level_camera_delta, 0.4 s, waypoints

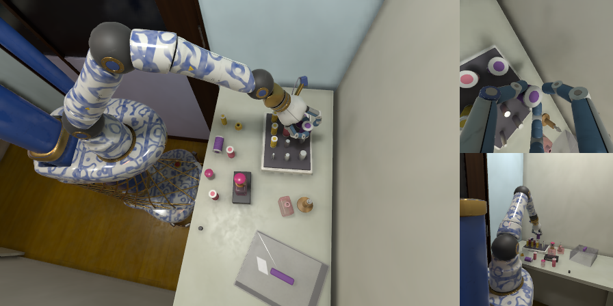R 185 670 344, 64 76 -9, 26 -33 -91, 32, tips 0 -25 147, 17 10 144, -23 15 147. Base. Camera 831, -10 93 36, 99 10 0

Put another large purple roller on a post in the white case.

R498515501500500500485t500507498i501500500m506492497
